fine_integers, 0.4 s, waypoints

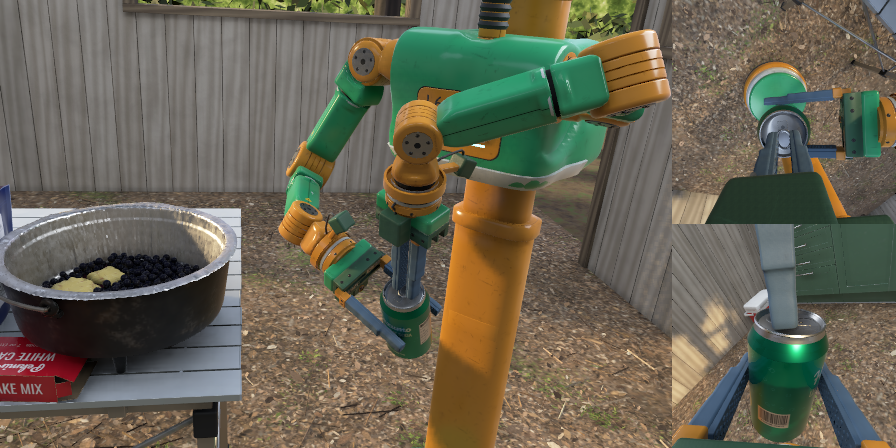R 276 42 83, 3 92 -38, 88 -20 -43, 65. L 301 35 151, -29 -13 -95, -14 -98 17, 12. Camera 925 361 508, -76 -54 -37, -60 80 5
27620,4150,8331,-17584,-10256,-7169,6451,30133,3517,15141,29483,-2391,-4211,1206

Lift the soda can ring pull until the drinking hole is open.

27772,4184,8550,-17579,-10318,-7226,5503,30293,3640,15341,29464,-2470,-4014,944
